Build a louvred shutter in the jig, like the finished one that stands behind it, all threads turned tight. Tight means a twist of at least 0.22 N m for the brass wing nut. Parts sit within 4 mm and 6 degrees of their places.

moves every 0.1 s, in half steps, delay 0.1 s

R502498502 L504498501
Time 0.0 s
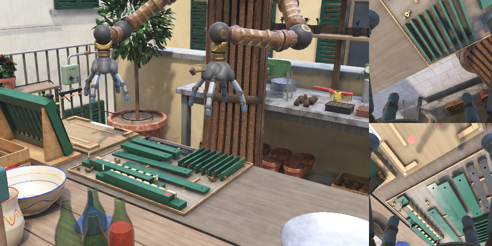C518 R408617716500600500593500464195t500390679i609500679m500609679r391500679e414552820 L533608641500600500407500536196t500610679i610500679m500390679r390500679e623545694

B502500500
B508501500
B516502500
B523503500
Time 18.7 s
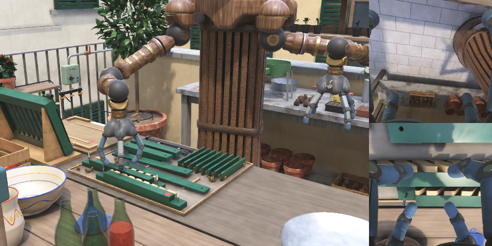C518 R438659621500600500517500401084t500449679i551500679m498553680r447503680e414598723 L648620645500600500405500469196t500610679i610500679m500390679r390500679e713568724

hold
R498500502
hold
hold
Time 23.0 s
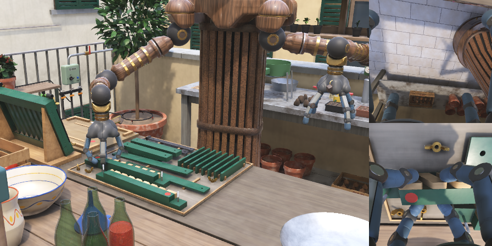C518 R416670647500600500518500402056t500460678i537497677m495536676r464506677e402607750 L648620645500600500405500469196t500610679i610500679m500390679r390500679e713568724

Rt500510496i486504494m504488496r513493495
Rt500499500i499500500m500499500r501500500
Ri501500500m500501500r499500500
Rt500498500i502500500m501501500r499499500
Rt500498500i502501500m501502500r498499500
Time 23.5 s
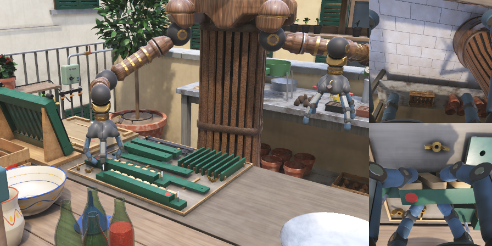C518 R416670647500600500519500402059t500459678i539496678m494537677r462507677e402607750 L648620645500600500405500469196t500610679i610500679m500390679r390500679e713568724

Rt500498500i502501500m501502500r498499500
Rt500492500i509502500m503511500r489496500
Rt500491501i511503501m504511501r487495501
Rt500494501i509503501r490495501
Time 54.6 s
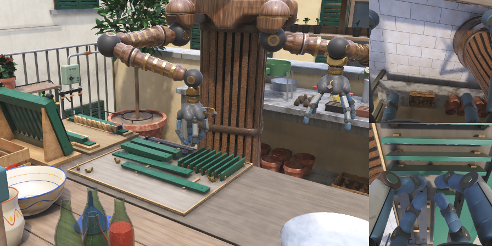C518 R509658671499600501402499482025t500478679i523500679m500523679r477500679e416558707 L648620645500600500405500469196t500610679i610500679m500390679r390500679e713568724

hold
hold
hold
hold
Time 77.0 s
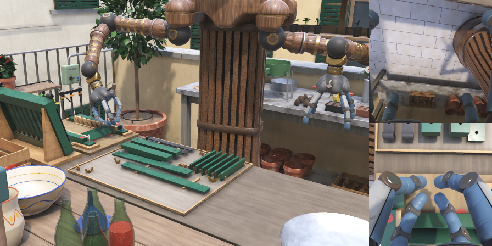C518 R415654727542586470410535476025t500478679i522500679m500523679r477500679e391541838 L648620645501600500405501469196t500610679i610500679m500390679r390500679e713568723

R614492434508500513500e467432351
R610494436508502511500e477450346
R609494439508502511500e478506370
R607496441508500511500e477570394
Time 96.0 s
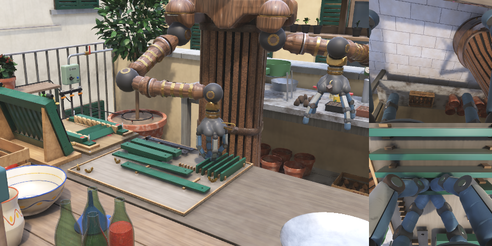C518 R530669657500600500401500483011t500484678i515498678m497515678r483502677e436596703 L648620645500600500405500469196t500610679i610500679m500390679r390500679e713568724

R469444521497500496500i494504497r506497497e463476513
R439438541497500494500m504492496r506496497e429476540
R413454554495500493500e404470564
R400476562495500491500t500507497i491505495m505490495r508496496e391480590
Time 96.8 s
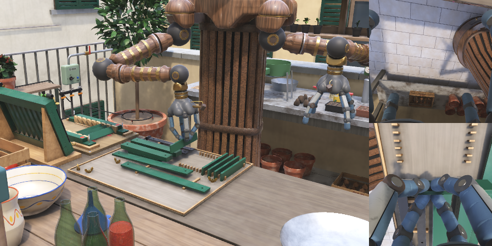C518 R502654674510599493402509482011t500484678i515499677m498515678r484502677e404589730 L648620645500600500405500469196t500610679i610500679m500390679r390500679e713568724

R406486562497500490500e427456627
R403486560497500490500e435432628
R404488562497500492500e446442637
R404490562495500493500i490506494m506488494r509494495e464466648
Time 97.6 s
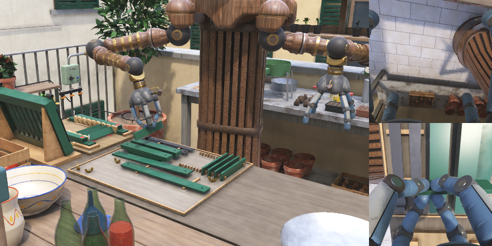C518 R457649702525596485405522480011t500484678i515499678m498515679r484501677e382575795 L648620645500600500405500469196t500610679i610500679m500390679r390500679e713569724

R394496567495500491500e528482644
R391496570494500489500e539490636
R387498570494500489500e544492625
R385498572495500491500i490508494r509492495e547498605
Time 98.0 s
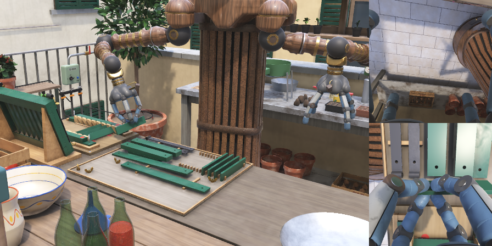C518 R434648717533592480407529479011t500484678i515499677m498515678r484501677e388571829 L648620645500600500405500469196t500610679i610500679m500390679r390500679e713569724

R387500570495500491500e544502585
R390502568494500489500e531476562
R402504562495498491500e509422533
R413502554495498493500m508489494e495396511
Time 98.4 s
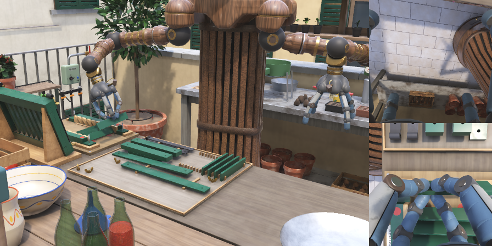C518 R412648730540588476409536478011t500484678i515499677m498515678r484501677e398570849 L647620645500600500405500469196t500610679i610500679m500390679r390500679e713569723

R414502552497500494500t499507496i491507495m508490495r507493496e494412501
R404504562495500493500t499505497i494506496m507492496r505494497e500442500 Le500502500
R392504569495500491500e500472500
R387506572495500491500t499506497i492506496r506493497e500506498
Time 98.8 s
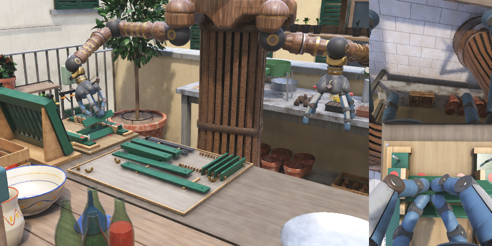C518 R388649745547584472412541476012t500484678i515499678m498516678r483501677e398552851 L648620645500600500405500469196t500610679i610500679m500390679r390500679e713569723

R391510570495500491500t499507496i491507495m508490494r508493495e495526493
R402516564495500491500t500508496i490507495m508488494r509493495e492540485 Le502496500
R422522549495498493500i490507494e489542479
R454530531e489534479
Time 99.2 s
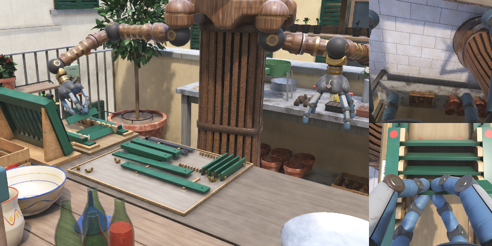C518 R365651759553578468416547474011t500484678i515499678m498515678r484501677e397556850 L647620645500600500405500469196t500610679i610500679m500390679r390500679e713569723

R484534514502500500500r509492495e494524487
R500518502e495512491
Rm508489494r508492496e497502496
R504498501t499505497i493506497m507492496r505494498
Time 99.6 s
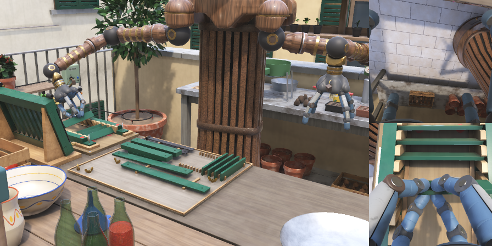C518 R361657762555577468416548473011t500484678i515499677m498515679r484501677e396562847 L647620645500600500405500469196t500610679i610500679m500390679r390500679e713568723

hold
Rr505494497
Ri493506496
R502498500
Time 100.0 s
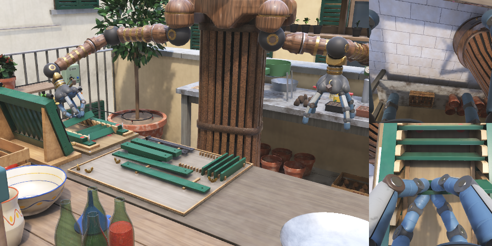C518 R361657762554578468416547473012t500484678i515499678m498516679r483501677e396562847 L647620645500600500405500469196t500610679i610500679m500390679r390500679e713568723

R504498499
hold
hold
R502500500498500500500
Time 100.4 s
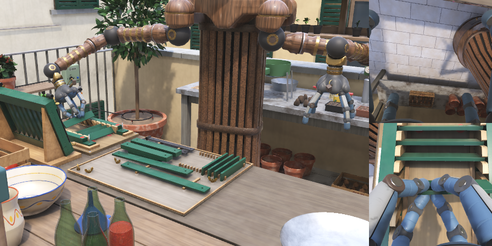C518 R361657762554578468416547473012t500484678i515499678m498516679r483501677e396562847 L647620645500600500405500469196t500610679i610500679m500390679r390500679e713568723

R502502498496500501500
R501502496496502501500
R503502495496502501500
R508506497
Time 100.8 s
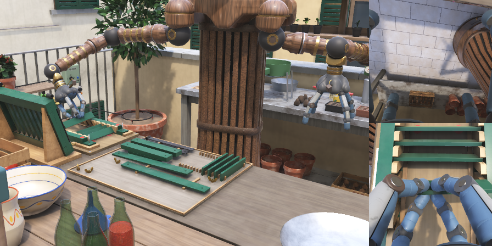C518 R361657761554577466416547473012t500484678i515499678m498516679r483501677e396563848 L647620645500600500405500469196t500610679i610500679m500390679r390500679e713568723

R510510497
R505506495
R501502494
R505506495496504503500
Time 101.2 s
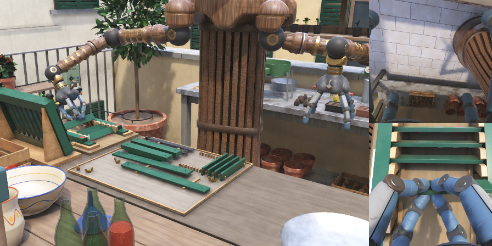C518 R362659759554577465416546473012t500484678i515499678m498516679r483501677e397565848 L647620645500600500405500469196t500610679i610500679m500390679r390500679e713568723

R512510496494506503500
R514512498494504503500e510504515
R515516494496502503500
R519522489
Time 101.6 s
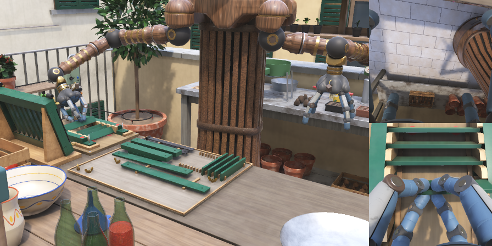C518 R364662758551577461414544474012t500484678i515499678m498516679r483501677e398566850 L647620645500600500405500469196t500610679i610500679m500390679r390500679e713568723

R521526489
R519522491
R515516494
R510510497
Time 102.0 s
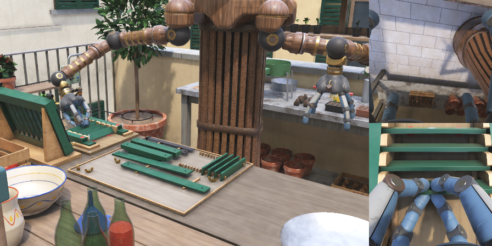C518 R368667756551576461414544474012t500484678i515499678m498516679r483501677e399569850 L647620645500600500405500469196t500610679i610500679m500390679r390500679e713568723

R506506499
R504502499
hold
hold
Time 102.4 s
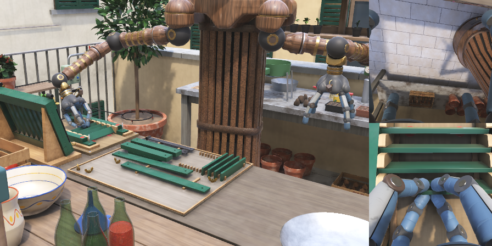C518 R369669755551577461414544474012t500484678i515499678m498516679r483501677e399571850 L647620645500600500405500469196t500610679i610500679m500390679r390500679e713568723

R500496502t499504497i495504497m504494496r504496498
Rt500501499i498502499m502498499r501498499
R500496502t500499500i501500500m500501500r499500500
R500496502t500499500i502500500r499500500
R499494504t500498500i502501500m501502500r498500500
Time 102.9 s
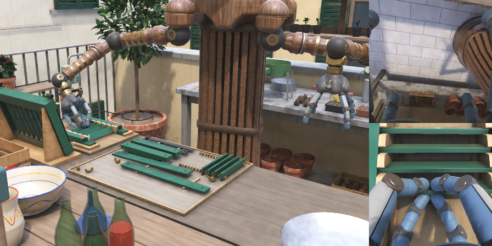C518 R369668755551577461414544474014t500483678i516498678m497516679r482502677e399570850 L647620645500600500405500469196t500610679i610500679m500390679r390500679e713568723

R499492504t500498500i503501500m501503500r498499500
R497488506t500497500i503501500m501504500r496499500
R493484507r497499500
R493474507i503500500m501504500e498474502
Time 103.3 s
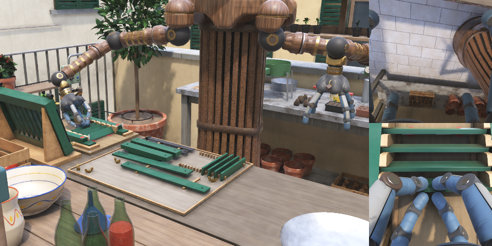C518 R368667756551577461414544474020t500480678i519499678m498520679r479501677e399570850 L647620645500600500405500469196t500610679i610500679m500390679r390500679e713568723

R501462504t500498501i503500501m502503500r500499501e494454501
R527450488502500502500r500499501e494430503
R554448470505500505500r499499501e496418503 Le500502500
R577464455507500507500i501501500e498428500 Le500504500
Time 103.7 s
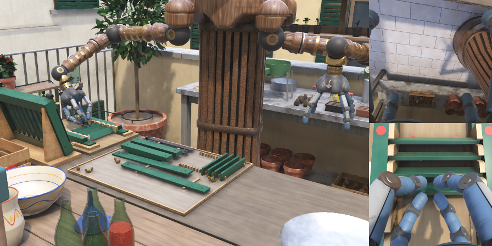C518 R369659755550577461414543474025t500478678i521499678m499523679r478500678e398560851 L647620645501600500405501469196t500610679i610500679m500390679r390500679e713568723

R591482445505500509500e497446494
R597492442505500509500e494456489
R597492444507500507500e486456474
R595492444505500507500e483454464
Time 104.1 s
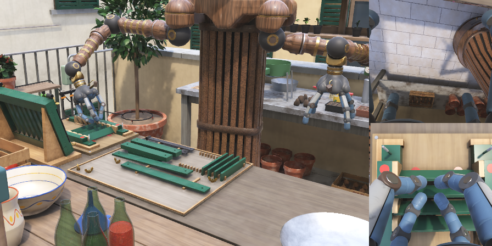C518 R390655742544583466410538477025t500478679i522500678m500523679r477500679e397546849 L648620645500600500405500469196t500610679i610500679m500390679r390500679e713569723

R595494444505500509500e479452452
R597492442505500509500e475448435
R597492442505500507500e470442417
R597494444507500507500
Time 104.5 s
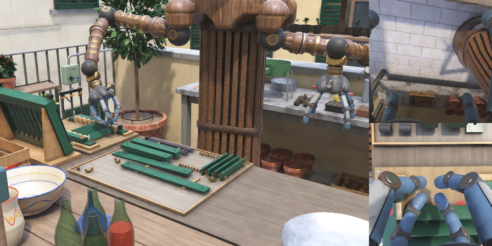C518 R411653729538588470408533479025t500478679i522500678m500523679r477500679e392534838 L647620645501600500405501469196t500610679i610500679m500390679r390500679e713568723

R595494444507498509500
R595494444505498509500e478478398
R595494444505500507500e478516416
R595496444505502507500e480518400
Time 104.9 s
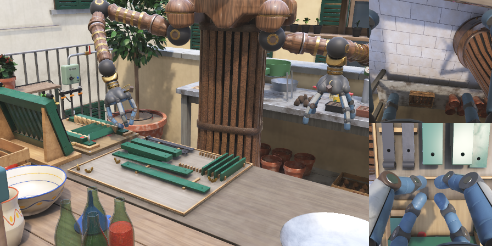C518 R432653716532591476406528479025t500478679i522500678m500523679r477500679e386524815 L648620645500600500405500469196t500610679i610500679m500390679r390500679e713568723

R595496444507500509500
R595498442507500509500
R595500442505500509500
R595498444505500507500e506528368
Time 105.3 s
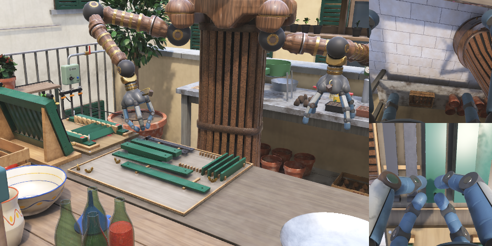C518 R453653703526595481404522481025t500478679i522500678m500523679r477500679e383526789 L648620645500600500405501469196t500610679i610500679m500390679r390500679e713568723

R595498444505502507500e519526358
R595500444507502509500e528526353
R595500444507500509500e539524355
R593500445505500509500e555522357
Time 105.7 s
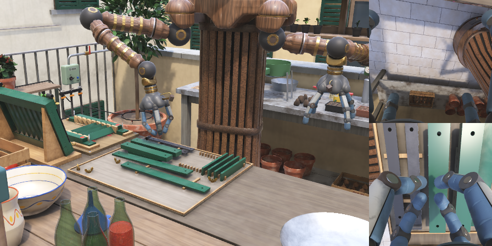C518 R475653690519597486403516482025t500478679i522500678m500523679r477500679e386532758 L648620645500600500405501469196t500610679i610500679m500390679r390500679e713568724

R595502444505500507500e562522366
R595502444505498507500e575522371
R593502445505500509500e582518378
R593502445505500509500e587516387
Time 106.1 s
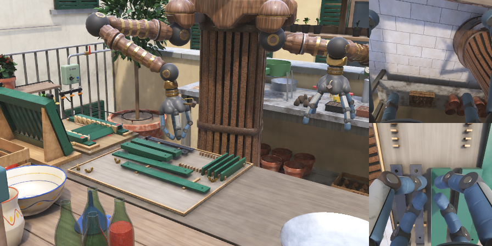C518 R496654677512599491402511482025t500478679i522500678m500523679r477500679e400537727 L648620645500600500405500469196t500610679i610500679m500390679r390500679e713569724

R593502445505500507500e597516396
R593502445505500507500e602516405
R594504447505500507500e603520415
R592504447505500507500e603522425
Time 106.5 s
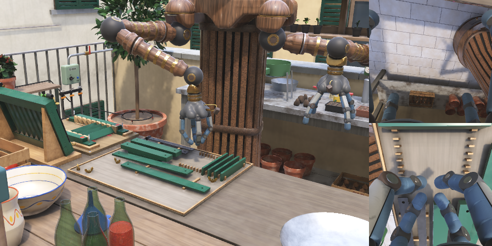C518 R517655665505600496402505483025t500478679i522500678m500523679r477500679e421540704 L648620645500600500405500469196t500610679i610500679m500390679r390500679e713568724

R586506450505498507500e600520436
R562512465503498506500
R534516481501500504500
R511512494
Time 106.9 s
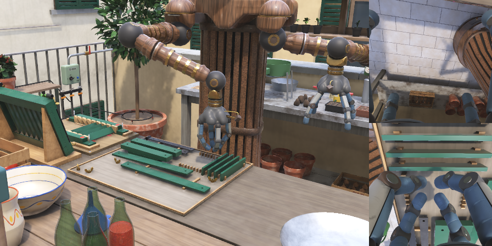C518 R532657655500600500402500482025t500478679i522500678m500523679r477500679e442544690 L648620645500600500405500469196t500610679i610500679m500390679r390500679e713568724

hold
hold
R498498502
hold
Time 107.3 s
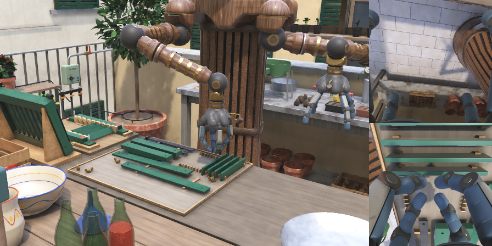C518 R534658654500600500402500483025t500478679i522500678m500523679r477500679e445546688 L648620645500600500405500469196t500610679i610500679m500390679r390500679e713568724

hold
hold
R497498505
hold
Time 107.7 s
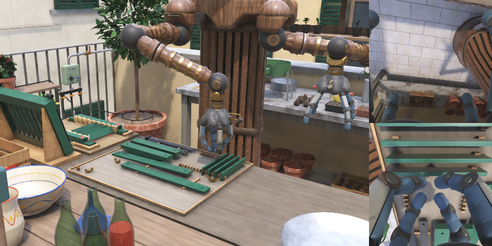C518 R534658654500600500402500483025t500478679i522500678m500523679r477500679e445546688 L648620645500600500405500469196t500610679i610500679m500390679r390500679e713568724

hold
hold
R510512497
R517524492
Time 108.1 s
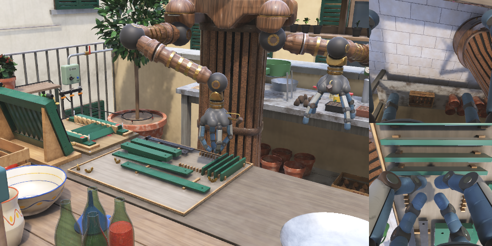C518 R534659654500600500402500483025t500478679i522500678m500523679r477500679e444546689 L648620645500600500405500469196t500610679i610500679m500390679r390500679e713568724

R511532494
R502532498e511520494
R498530502e507520495
R499524504e508518497
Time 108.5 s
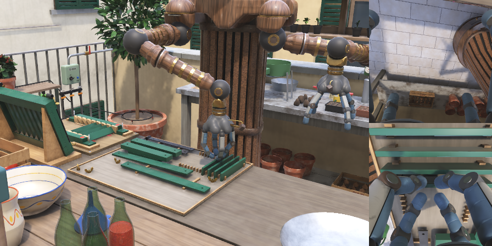C518 R536666653500600500402500483025t500478679i522500678m500523679r477500679e448551687 L648620645500600500405500469196t500610679i610500679m500390679r390500679e713568724

R499518504e508510497
R498512502e506508497
Ri502499501
Rt500499500
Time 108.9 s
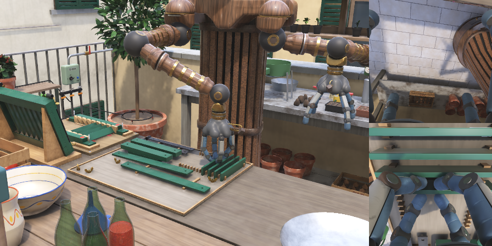C518 R536670653500600500402500483025t500478678i520502677m500523679r477500679e448553686 L648620645500600500405500469196t500610679i610500679m500390679r390500679e713569724

Ri504498502
Ri504498502
Rt500502500i501498502m500497500r502500500
Rt500504500i498499501m500495500r504500500
Ri497499501r505500500
Rt500504500i496499500m500495500r505500500
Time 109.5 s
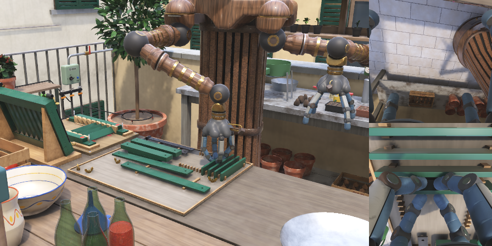C518 R536670653500600500401500483022t500479679i520501678m500521679r479500679e448553686 L648620645500600500405500469196t500610679i610500679m500390679r390500679e713569723

Rt500504501i501499501m500499500r501500500
Rt500504500i502499500
Rt500502498i495499497m501494497r506500497
Rt500504496i489499495m501488494r512499494
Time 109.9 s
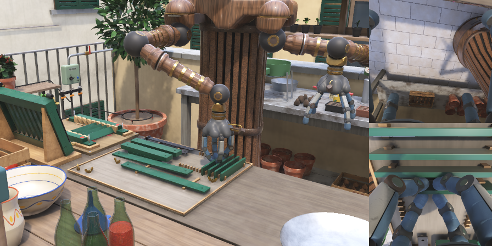C518 R536670653500600500402500483016t500483680i518501679m499519680r480501679e448553686 L648620645500600500405500469196t500610679i610500679m500390679r390500679e713569723

R500496502t500507495i486500493m501484491r515499492
R500480502t500506496i490502495m501489494r510499494
R493460505500500498500t500505497i494504497m503493496r506497497
R462444517499500496500
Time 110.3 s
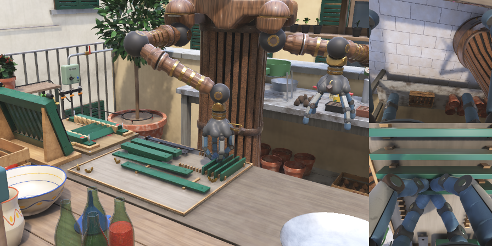C518 R536668653500600500402500483012t500483678i515498677m498515678r485502677e448552686 L648620645500600500405500469196t500610679i610500679m500390679r390500679e713569724

R429440530497500494500m504494497r506496498e421454541
R397456543495500493500m504493497r507495497e394456563
R380474549495500491500t500506497i492505496m504492496r508495496e376470584
R372486552494500489500t500507497i491505495m504490495r509494495e375480600
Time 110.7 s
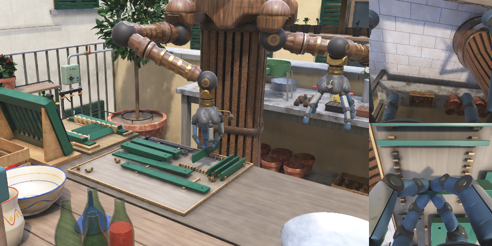C518 R522657658504600497402503483013t500484678i515499677m498516678r484502678e431543696 L648620645500600500405500469196t500610679i610500679m500390679r390500679e713568724

R372486552494500489500t500508496i490505494m504489494r510494494e384480611
R374486552495500491500m505489494e393480620
R376486551495500491500i490506495r510493495e406482626
R378486551495500491500m505490494e417482633
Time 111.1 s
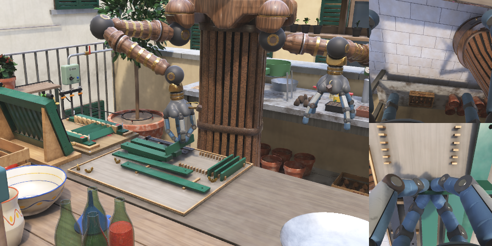C518 R494654669512599492402511482012t500484678i515499677m498515678r485502678e404538721 L648620645500600500405500469196t500610679i610500679m500390679r390500679e713569724

R378488553495500491500e428484639
R378488555495500491500e439486646
R379490559495500491500i490507494m506490494r510492494e450488652
R378492563495500491500e463492655
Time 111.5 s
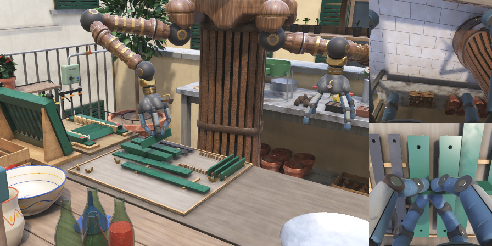C518 R468651680520597487403517481012t500484678i515499678m498515678r485502678e387534754 L648620645500600500405500469196t500610679i610500679m500390679r390500679e713569724

R380492567494500489500e477498653
R382492569494500489500e487506653
R383496571495500491500e497518650
R385496574495500491500e507524640
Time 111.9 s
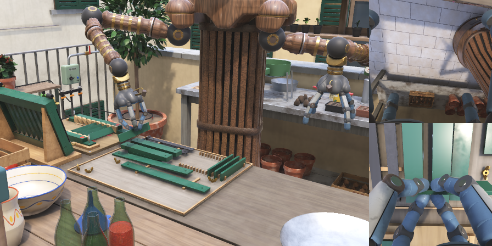C518 R441649695528595483405524480012t500484678i515499677m498515678r485501678e381533790 L648620645500600500405500469196t500610679i610500679m500390679r390500679e713569724

R387498576495498491500i490508494m507490494e514530633
R390498578495498491500e521534622
R392500582495500491500e527536609
R397502585495500491500e529536595
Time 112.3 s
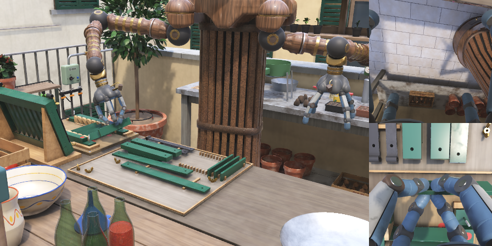C518 R416648711535591479407531479012t500484678i515499677m498516678r485502678e385540821 L648620645500600500405500469196t500610679i610500679m500390679r390500679e713568724

R397504587495498491500e529538581
R397504589495498491500m508490494e530534571
R401506590495500491500e528536559
R402504592495500491500e522534543
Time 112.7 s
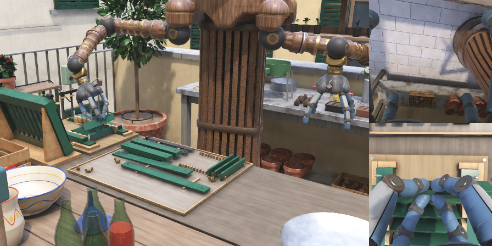C518 R396648728542587475410536477012t500484678i515499677m498516678r485502678e392548841 L648620645500600500405500469196t500610679i610500679m500390679r390500679e713568724

R400506593495500491500e516530528
R399506591495500491500t500508495m509490495r509491495e508532513
R401506588497498490500e505530503
R411512583497498492500e494532489
